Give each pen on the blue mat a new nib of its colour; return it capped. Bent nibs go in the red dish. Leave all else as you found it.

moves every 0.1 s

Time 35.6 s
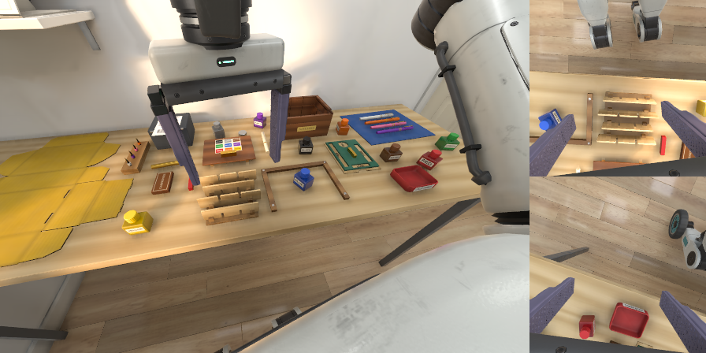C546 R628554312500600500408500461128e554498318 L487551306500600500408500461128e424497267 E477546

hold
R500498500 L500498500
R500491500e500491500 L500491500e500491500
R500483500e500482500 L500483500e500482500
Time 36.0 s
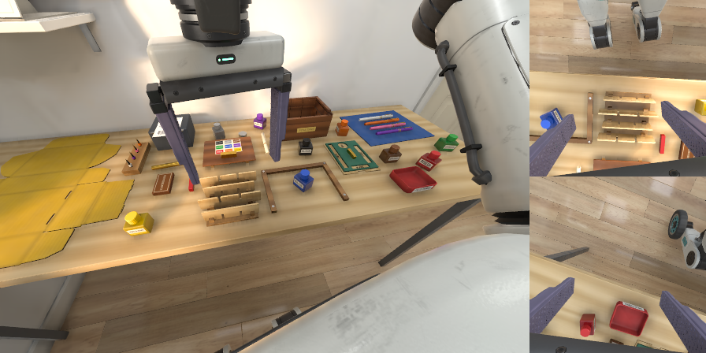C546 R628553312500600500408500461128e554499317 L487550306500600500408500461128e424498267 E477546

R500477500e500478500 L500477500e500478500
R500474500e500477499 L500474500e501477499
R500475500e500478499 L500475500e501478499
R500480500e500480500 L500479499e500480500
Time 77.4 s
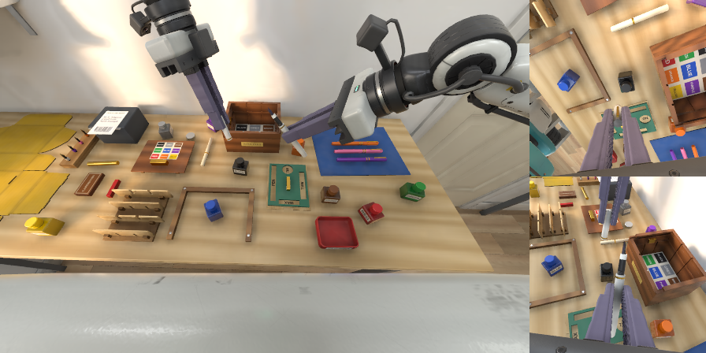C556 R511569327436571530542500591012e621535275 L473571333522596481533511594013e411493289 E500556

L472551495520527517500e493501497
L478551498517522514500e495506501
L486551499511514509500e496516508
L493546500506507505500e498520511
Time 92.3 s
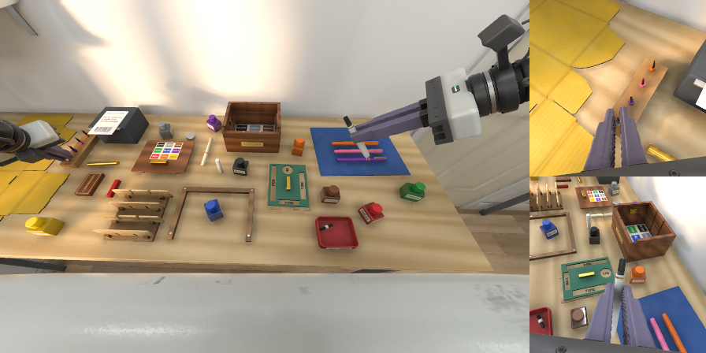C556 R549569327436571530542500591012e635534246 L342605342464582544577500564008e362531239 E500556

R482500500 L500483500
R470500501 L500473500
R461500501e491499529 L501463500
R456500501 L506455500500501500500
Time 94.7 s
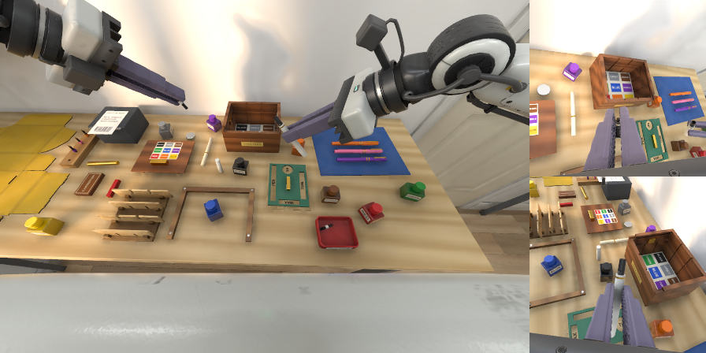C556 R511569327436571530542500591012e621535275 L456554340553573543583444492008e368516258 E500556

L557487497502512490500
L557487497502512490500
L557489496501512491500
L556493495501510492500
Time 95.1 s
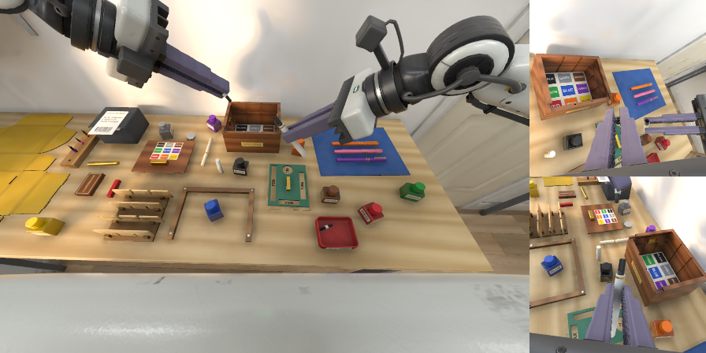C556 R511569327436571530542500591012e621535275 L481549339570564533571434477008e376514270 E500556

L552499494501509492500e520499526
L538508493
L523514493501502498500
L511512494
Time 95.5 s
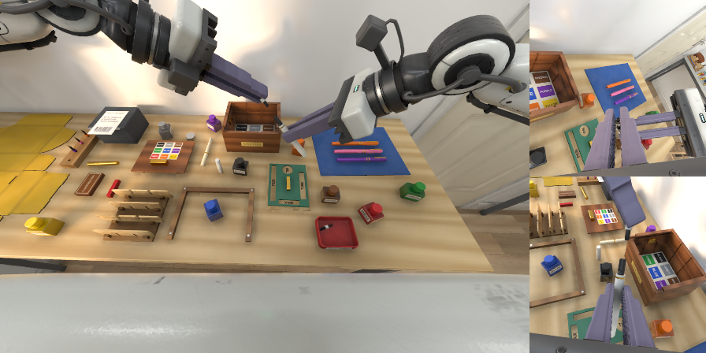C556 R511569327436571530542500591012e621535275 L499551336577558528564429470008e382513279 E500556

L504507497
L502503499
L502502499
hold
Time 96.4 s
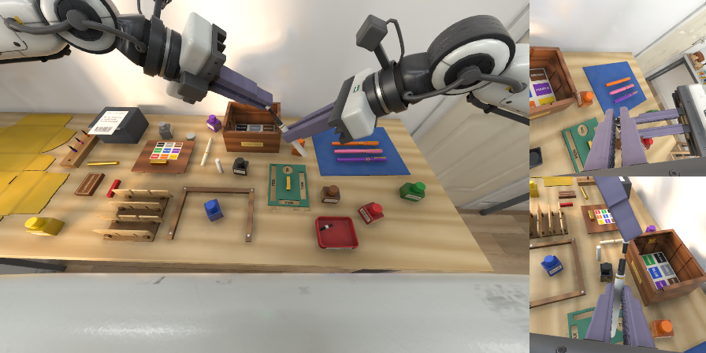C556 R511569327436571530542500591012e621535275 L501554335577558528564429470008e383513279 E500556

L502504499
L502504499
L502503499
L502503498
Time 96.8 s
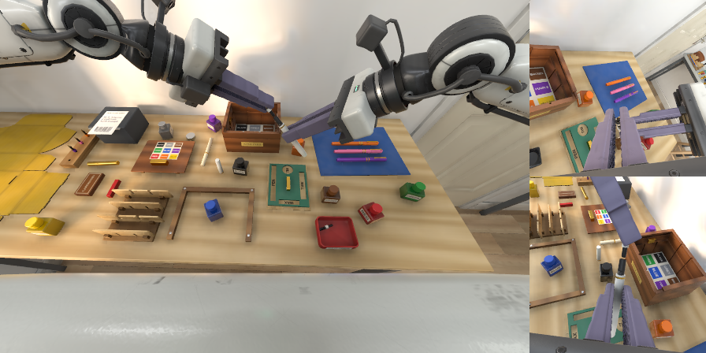C556 R511569327436571530542500591012e621535275 L501555334577558528564429470008e383514280 E500556

L503503498
L503503499
L503503499
L502502499
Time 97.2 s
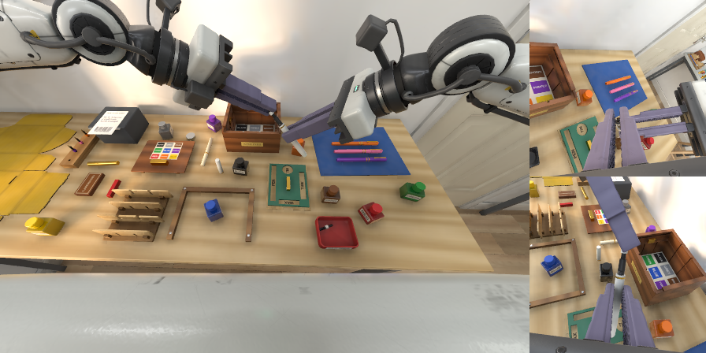C556 R511569327436571530542500591012e621535275 L503557334577558527564429470008e384513280 E500556

hold
hold
L502502499
L504505498
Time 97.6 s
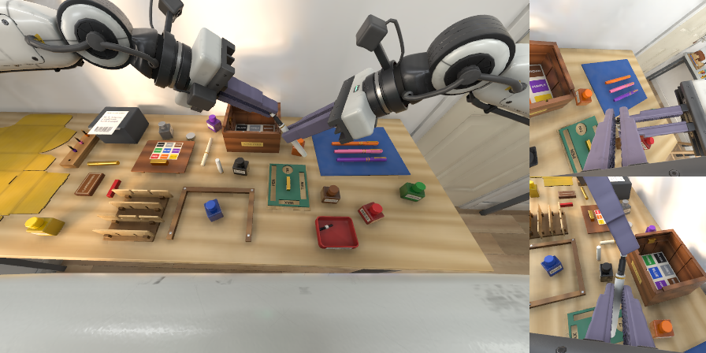C556 R511569327436571530542500591012e621535275 L503557333577558528564429470008e384513281 E500556

L506507498
L506507497
L507508496
L508509495
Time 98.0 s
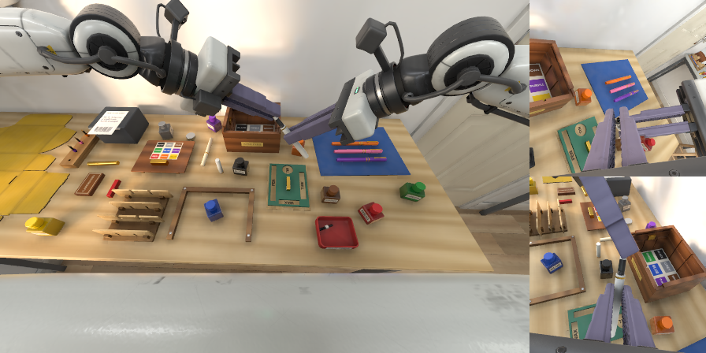C556 R513570327437572529543500590012e621535274 L505559333577557529564429470008e385513282 E500556

hold
hold
R494494501501500502500 L502502497
L499498499
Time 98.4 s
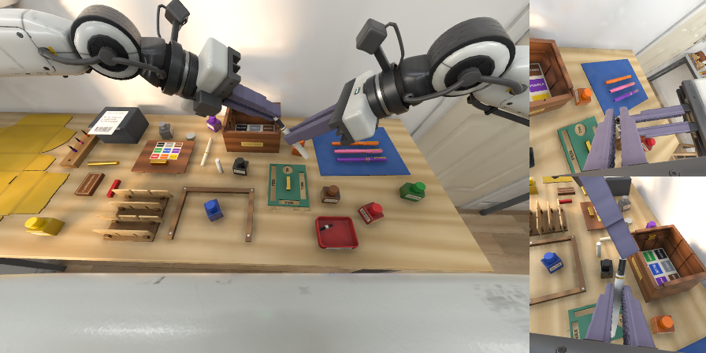C556 R512570327437572530543500590012e622535274 L505559333577557528564429470008e385513282 E500556

L497496500
L495495501
L497496501
L498498501
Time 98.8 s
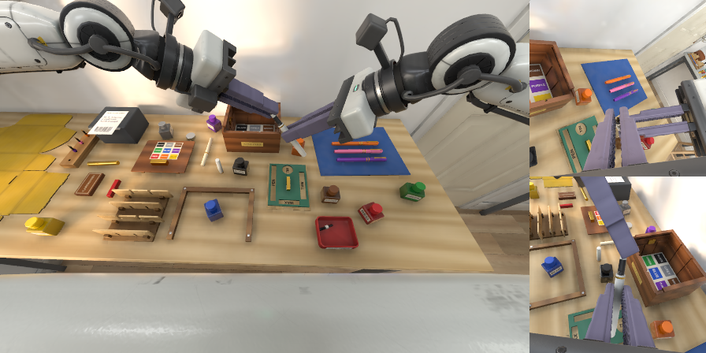C556 R511569327436570530542500591012e621535275 L504558333577558528564429470008e385513281 E500556

hold
hold
L499499501500500500521
hold
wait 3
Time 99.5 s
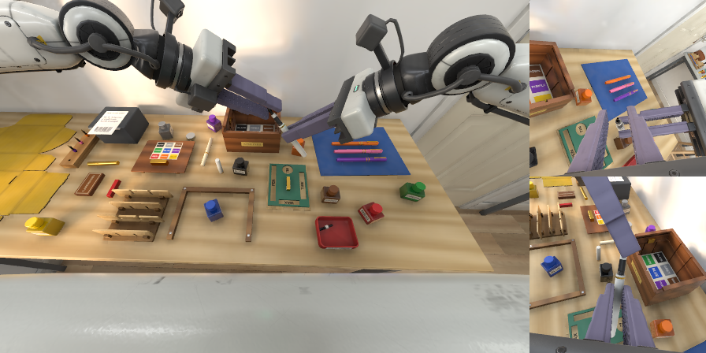C556 R511569327436571530543500590012e621535275 L503557333577558528564429469029e384514281 E500556

hold
L496497500
L489491500
L482485500499498501500
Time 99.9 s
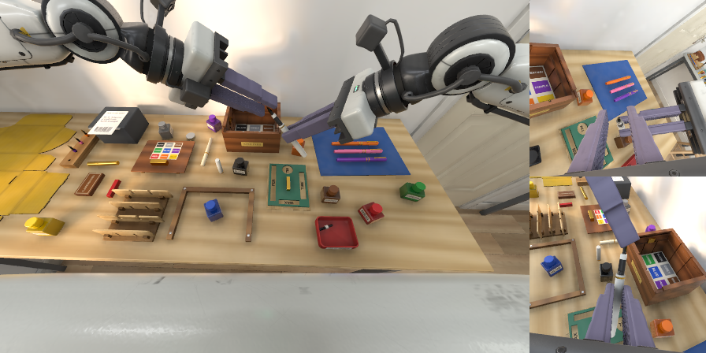C556 R511569327436571530543500590012e621535275 L501556333577558528564429470029e383514279 E500556

L475483501497497502500
L472493501493491505500
L471512501486482511500
L472526501481475515500e512469499
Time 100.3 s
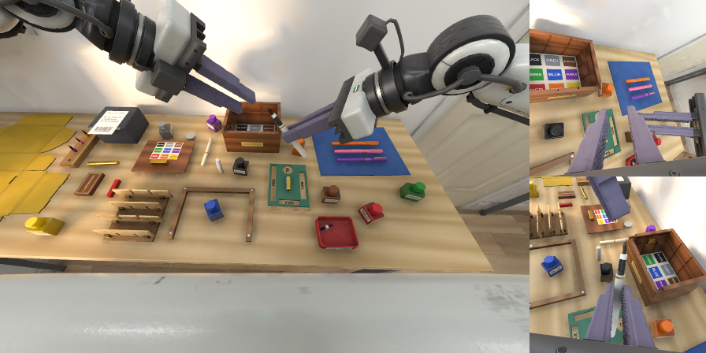C556 R511569327436571530543500590012e621535275 L490554334567567531573433488029e380510274 E500556

L472533501478472517500e521467506
L471535500478471518500
L471534499478470518500
L472533497478470518500
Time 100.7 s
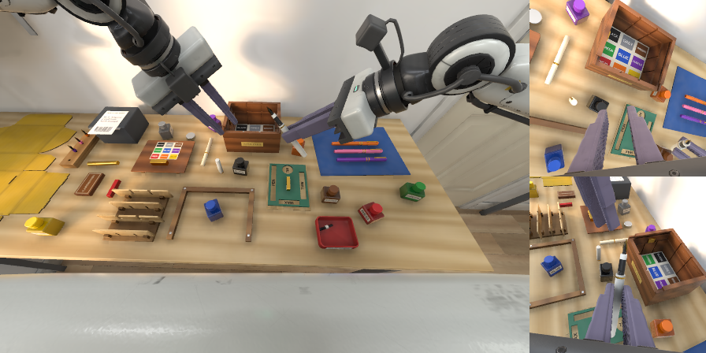C556 R511569327436571530543500590012e621535275 L475570333529593525580463547029e390498278 E500556

L473533496477471518500
L475535496479473516500
L480537496483478513500
L487535497489486509500
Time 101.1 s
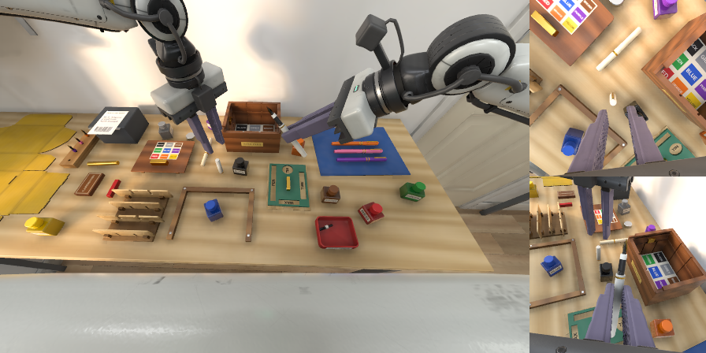C556 R511569327436571530543500590012e621535275 L466584332504600504562495578029e404496288 E500556

L494530498496494504500
L499520500
L501508500
hold
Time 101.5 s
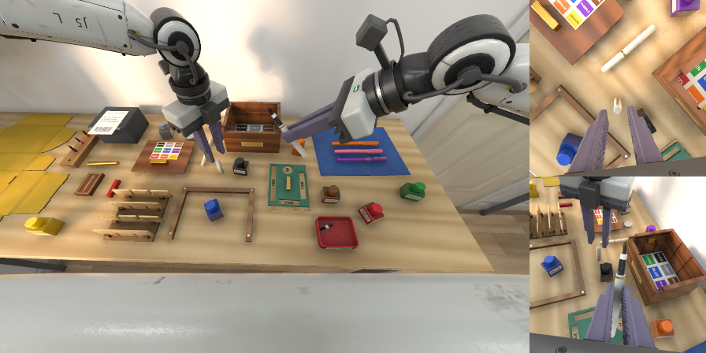C556 R511569327436571530543500590012e621535275 L465593332500600500558500581029e407500291 E500556

L500500500500500500500
hold
L499503500
L499509500
L499515500
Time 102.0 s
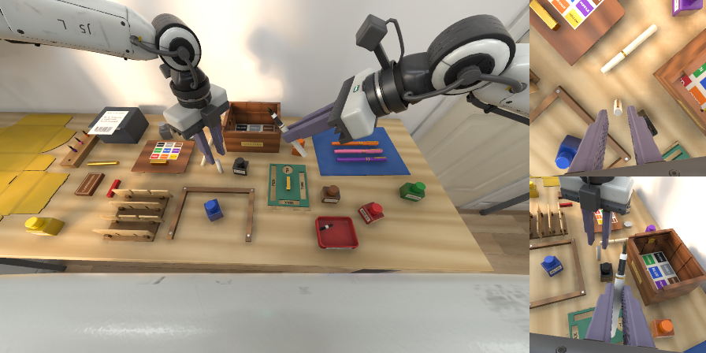C556 R511569327436571530543500590012e621535275 L465595332500600500558500581029e407501292 E500556

L500518500e504505504
L500517501
L500515500
L500511500
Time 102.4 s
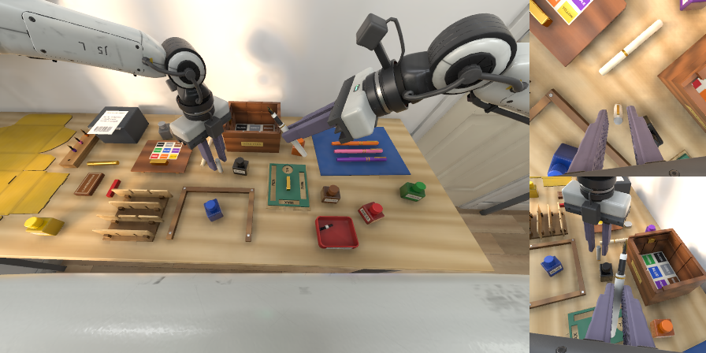C556 R511569327436571530543500590012e621535275 L464602332500600500558500581029e408503293 E500556

hold
hold
L500500500
hold
L500500500500500500471
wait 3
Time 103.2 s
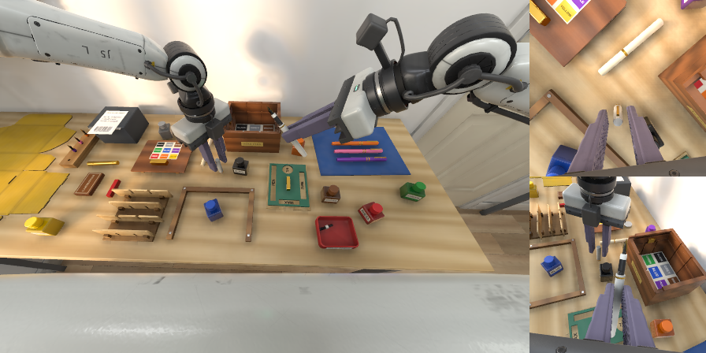C556 R511569327436571530543500590012e621535275 L465603332500600500558500581029e408503294 E500556

hold
hold
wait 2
L500496500
L500488500
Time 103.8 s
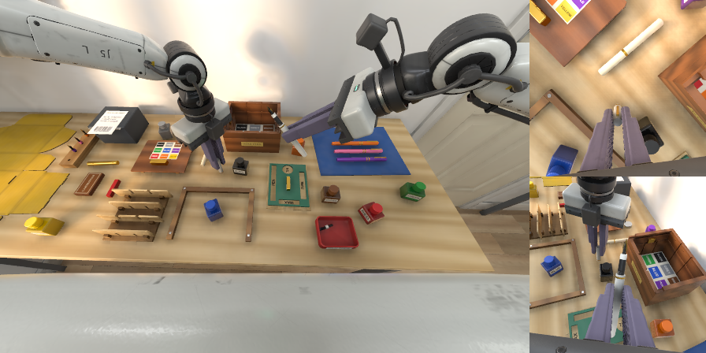C556 R511569327436571530543500590012e621535275 L465602332500600500558500581013e408503294 E500556

L500477500
L500469500
L501460500498498499500
L505452501496495497500
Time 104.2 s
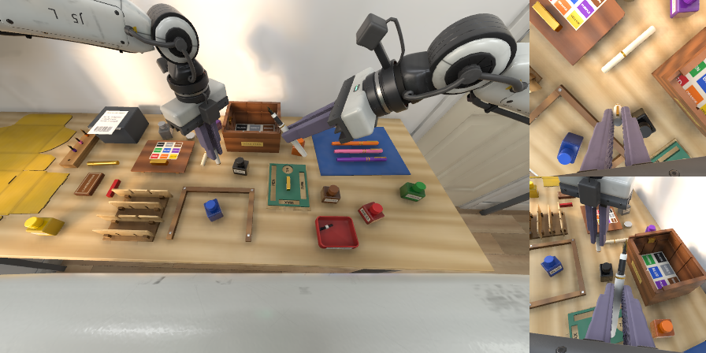C556 R511569327436571530543500590012e621535275 L465589332501600499557500582013e406498290 E500556

L511448502491489493500
L518448503485482489500
R500500501 L524451505481476485500
L528453507479472482500
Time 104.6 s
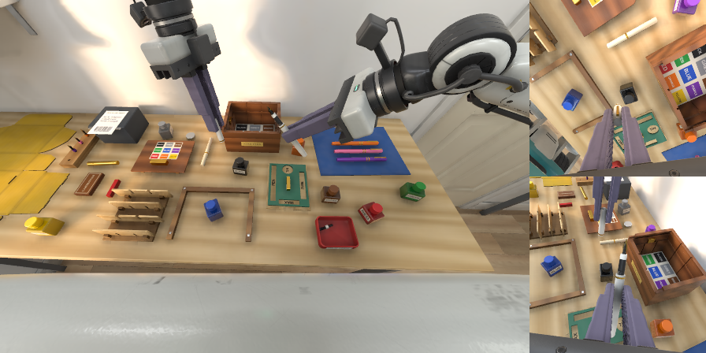C556 R511569327436571530543500590012e621535275 L471569333515598485540508591013e408496290 E500556

L529454508478470481500
L530454509477470481500
L531464507479473483500e501507504
L532481502484479486500
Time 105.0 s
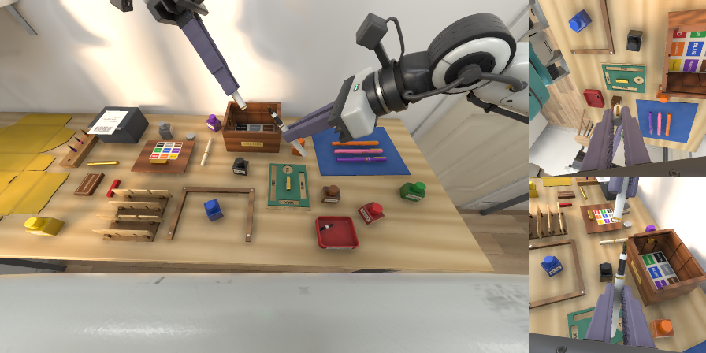C556 R511569327436571530543500590012e621535275 L485547336554578469501536593013e410500293 E500556

L529497498490486491500
L521509495
L514512495
L507508497500500500500
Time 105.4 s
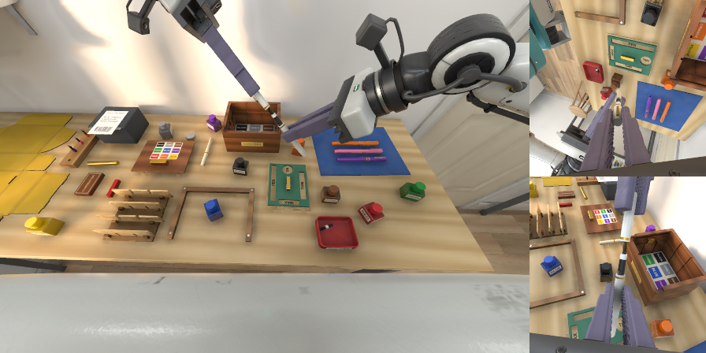C556 R511569327436571530543500590012e621535275 L495549335564571470493545589013e409502294 E500556

L503505498
L502503499
L501502500
L501502500
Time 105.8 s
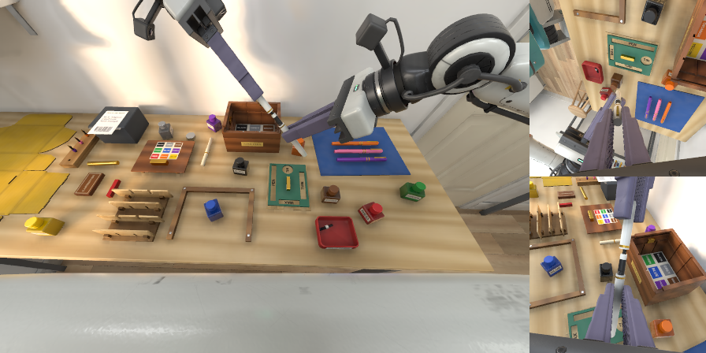C556 R511569327436571530543500590012e621535275 L496550334564571470493545589013e409503294 E500556

hold
hold
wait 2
L501500499
L502500499
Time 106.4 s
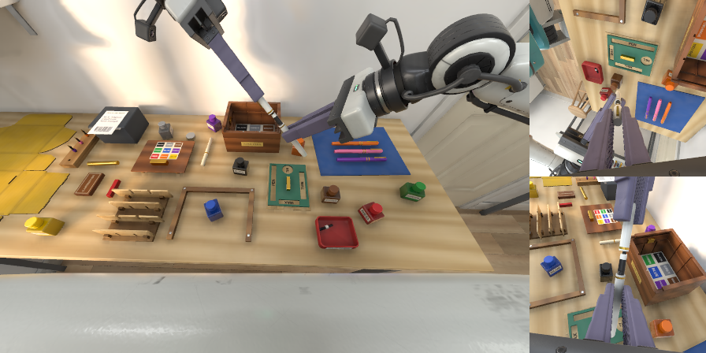C556 R511569327436571530543500590012e621535275 L496551334564571470493545589013e409503294 E500556

L502501499
L502502499
L503503499
L503503499
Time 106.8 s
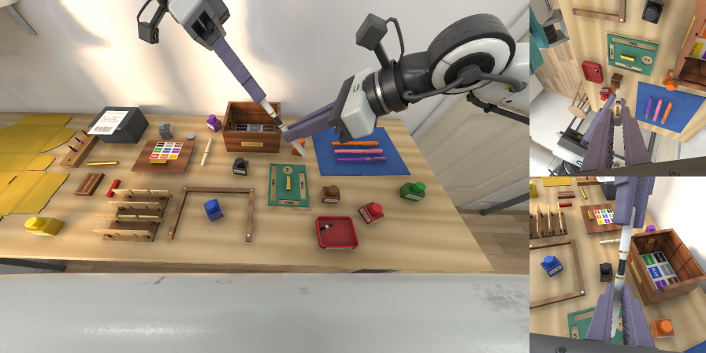C556 R511569327436571530543500590012e621535275 L497552334564571470493545589013e409503294 E500556

L503503499
L503503499
L502503499
hold
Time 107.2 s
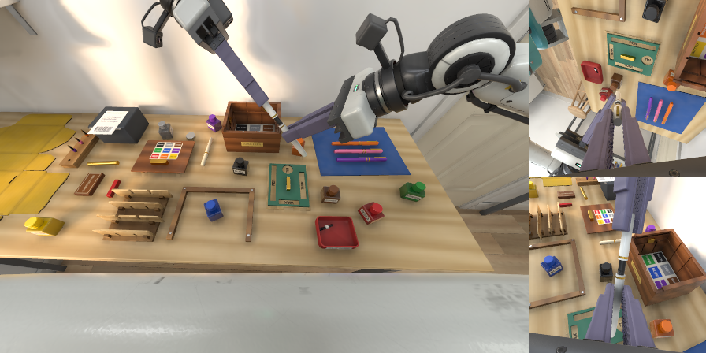C556 R511569327436571530543500590012e621535275 L498553333564571470493545589013e410503294 E500556

hold
hold
L503503498
L507507497
L508509496
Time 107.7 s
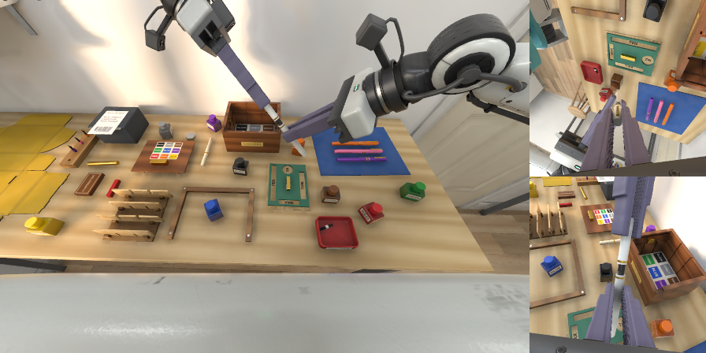C556 R511569327436571530543500590012e621535275 L500554333564571470493545589013e410504295 E500556

L508508496502502499500
L505505498515516493500
L502502499528531486500
L501501499534538483500
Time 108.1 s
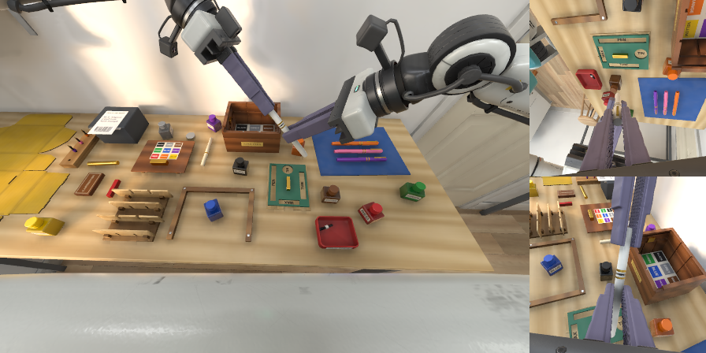C556 R512569327436571530543500591012e621535275 L501556332563571470510531595013e409507296 E500556

L501501499535539483500
L501501499535540483500
L501501499535540483500
L501501499535540482500e498513503
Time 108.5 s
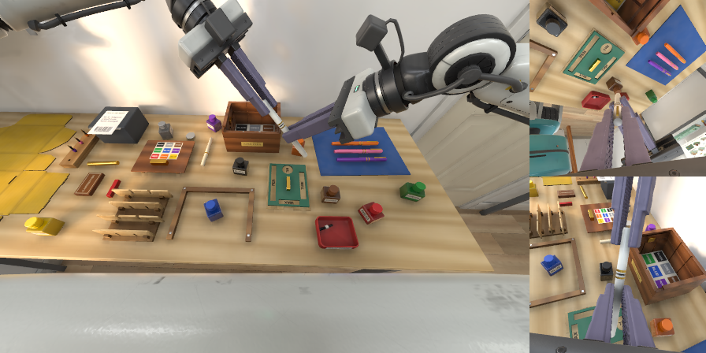C556 R512569327436571530543500590012e621535275 L501556332563571470563475573013e408514297 E500556

L501501499535540482500
L501501499536540483500
L501501499536540483500
L501501499535540483500
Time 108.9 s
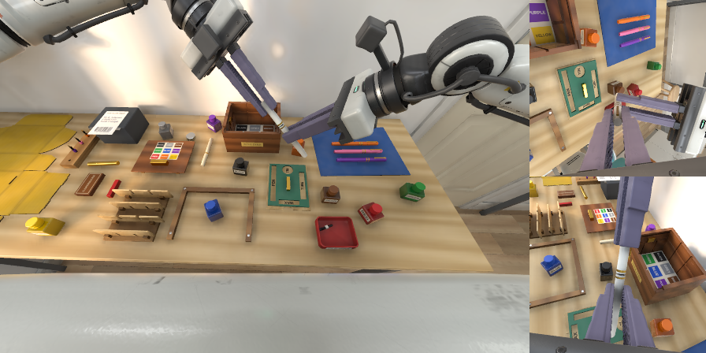C556 R512570327436571530543500590012e621535275 L502557332564571470573432494013e407519298 E500556

L501501499535540483500
L501501499535540483500
L501502499535540483500
L501502499535539483500
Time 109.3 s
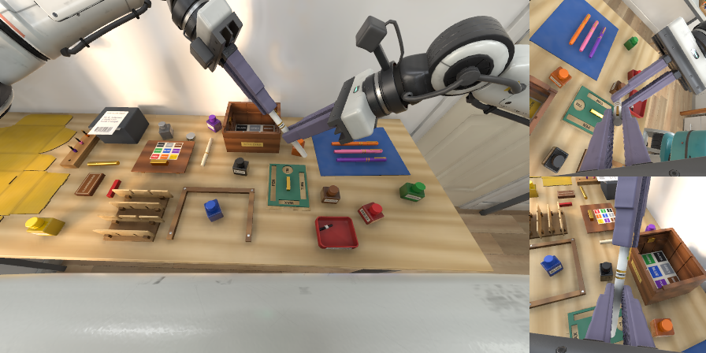C556 R512570327436571530543500590012e621535275 L502557332564571470531441425013e408525299 E500556

L501501499535539484500
L501501499536540484500e502508501
L501501499536540483500
R499499500 L501502499535540483500
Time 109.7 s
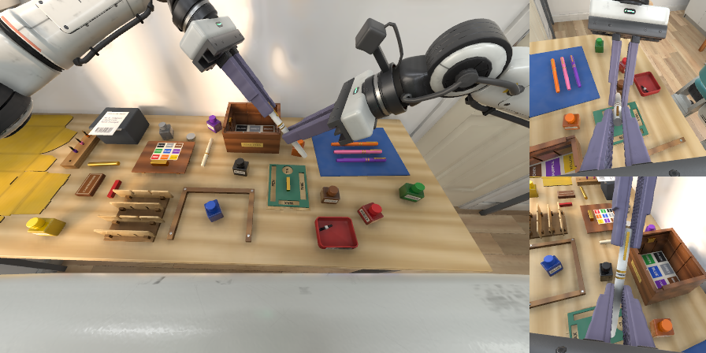C556 R512570327436571530543500590012e621535275 L502557332564571470476482405013e408530300 E500556

L501502499535539484500
L501502499536539484500
L501501499536540484500
L501501500536540483500
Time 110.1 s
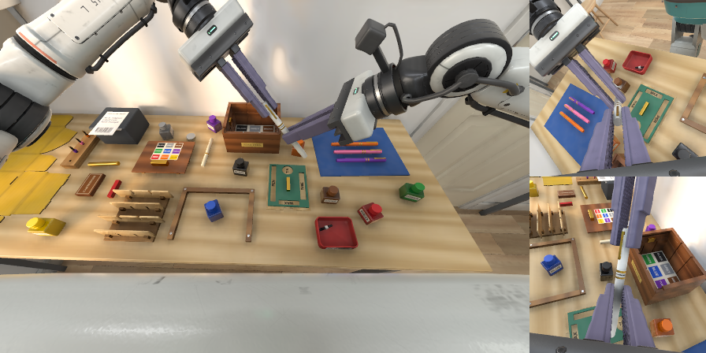C556 R512570327436571530542500591012e621535275 L502557332564571470427544448013e410535301 E500556

L501502500533537484500
L501502500521523490500
hold
hold
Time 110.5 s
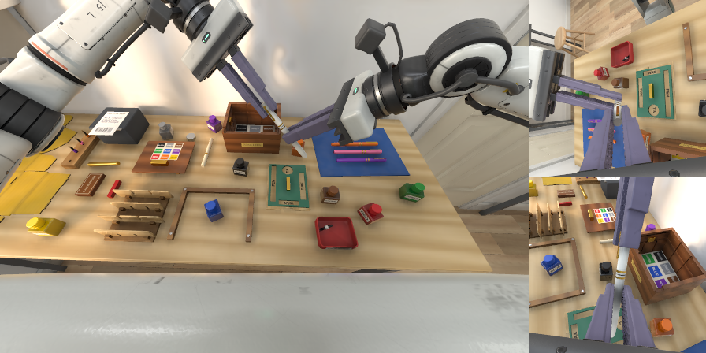C556 R512570327436571530543500590012e621535275 L502557332564571470424565492013e411538301 E500556

hold
L501501499500500500516
hold
hold
L501501500
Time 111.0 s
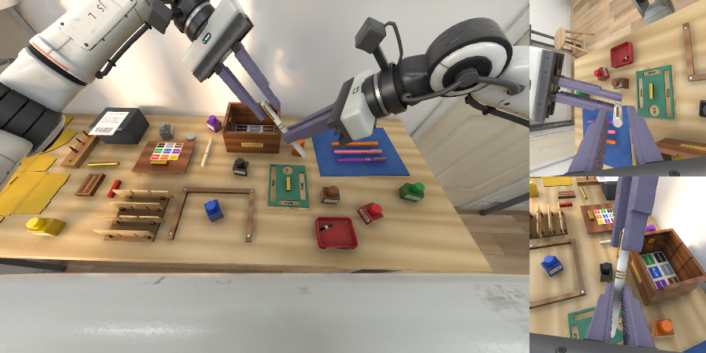C556 R511570327436571530543500590012e621535275 L502558331564571469425565492029e411538301 E500556

hold
hold
L500500500492491504500
L500500500478475511500
L499499500469465515500
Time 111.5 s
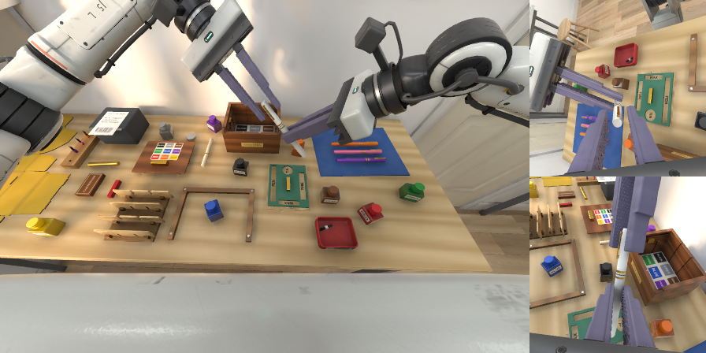C556 R511570327436571530543500590012e621535275 L502558332564571470423556470029e411537301 E500556

L499499500466462516500e494487499
L500500500465461517500
L500500500464460517500
L500499500465461516500
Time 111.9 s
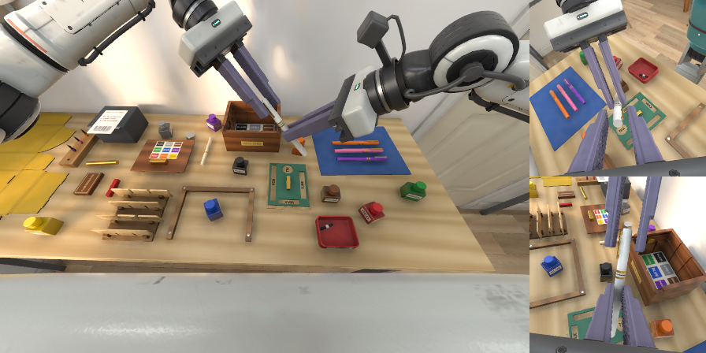C556 R511568327436571530543500590012e621534275 L502556332564571470445514418029e409530300 E500556

L499500500465461516500
L500500500465461517500
L500500500465461517500
L500500501465461517500
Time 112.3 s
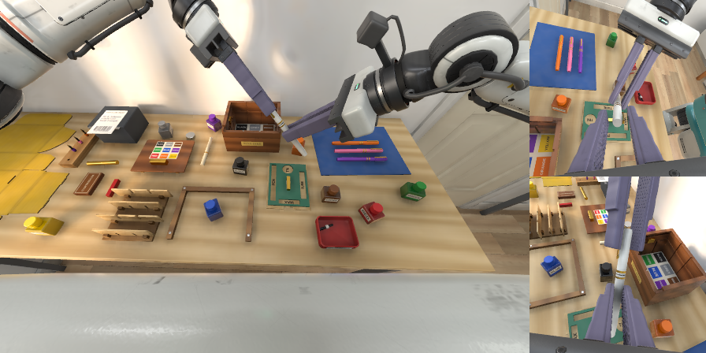C556 R511568327436571530543500590012e621534275 L502556332563571470503459409029e408526300 E500556

L499499500465461516500
L500499500465461516500e497485497
L500500500465461517500
L500500500465461517500
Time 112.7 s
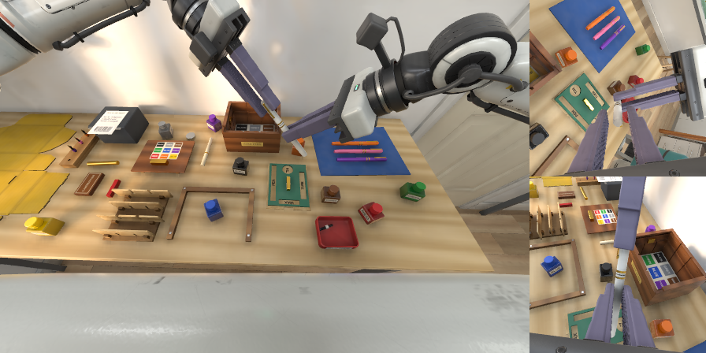C556 R511569327436571530543500590012e621535275 L502556332564571470558430459029e408521299 E500556

L500500500465461517500
L500500500465461517500
L500500500465461517500
L500500500465461517500
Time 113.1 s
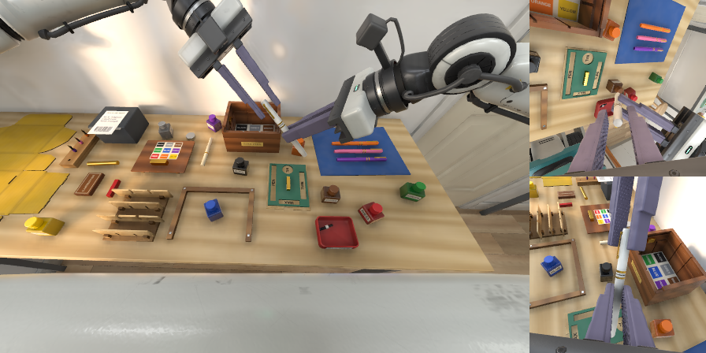C556 R511569327436571530543500590012e621535275 L502557332564571470575452545029e408515298 E500556

L500500500466461516500
L500500500466461516500
L499499500465461517500
L500499500464461517500e506482497
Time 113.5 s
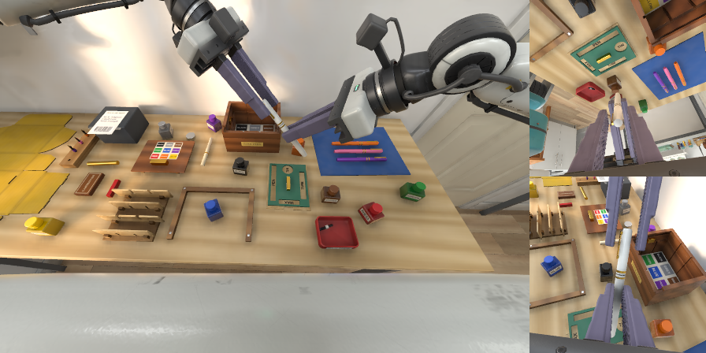C556 R511569327436571530543500590012e621535275 L502556332564571470538505593029e408510296 E500556

L500500500465461517500
L499500500465461517500
L499500500465462516500
L500500501473470512500
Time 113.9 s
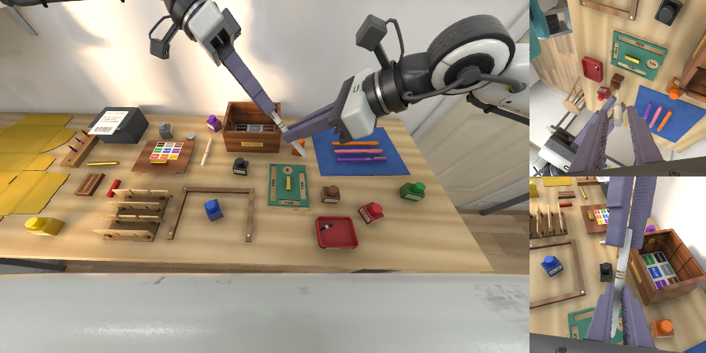C556 R511569327436571530543500590012e621535275 L501557332564571470483551584029e410503295 E500556

L500500500487485506500
hold
L500500500
hold
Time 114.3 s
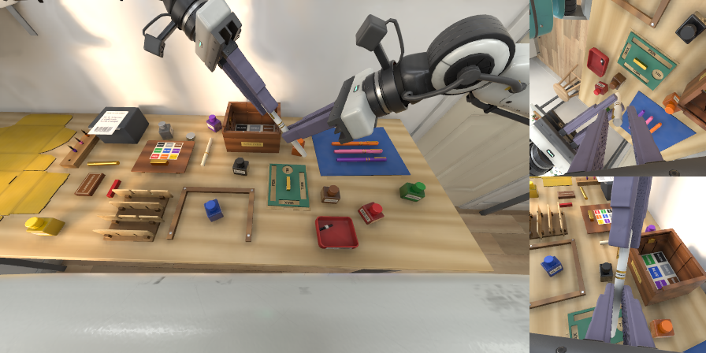C556 R511569327436571530543500590012e621535275 L502556332564571470463563569029e411501294 E500556

L500500500500501500471
hold
hold
hold
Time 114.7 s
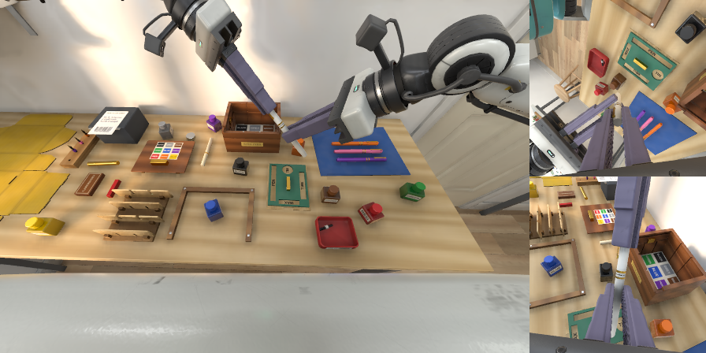C556 R511569327436571530543500590012e621535275 L501556332564571470463563569013e411502294 E500556

hold
hold
L500500500508509496500
L500500500522524490500
L500500500531535485500
